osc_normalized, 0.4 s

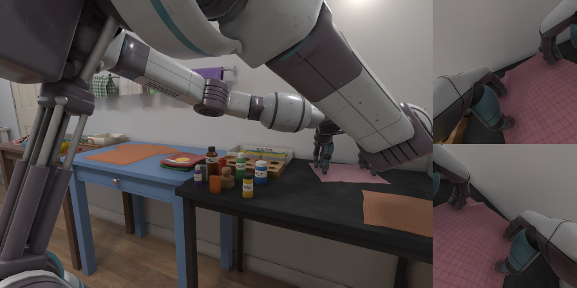R 941 -391 807, 0 0 -100, 91 41 1, 64, tips 22 16 154, 30 100 155, 6 100 154. L 867 -221 804, 2 0 -100, -92 -40 -2, 63, tips 21 -16 153, 30 -100 155, 6 -100 155. Base. Camera -199 -388 1120, 81 55 -21, 56 -83 -1

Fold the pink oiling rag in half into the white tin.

[0.000, 0.000, -0.021, 0.000, 0.000, 0.000, -0.09, 0.000, 0.000, 0.000, 0.000, 0.000, 0.000, 0.000, 0.000, 0.000, 0.000, 0.001, -0.021, 0.000, 0.000, 0.000, -0.07, 0.000, 0.000, 0.000, 0.000, 0.000, 0.000, 0.000, 0.000, 0.000, 0.000, 0.000, 0.000]
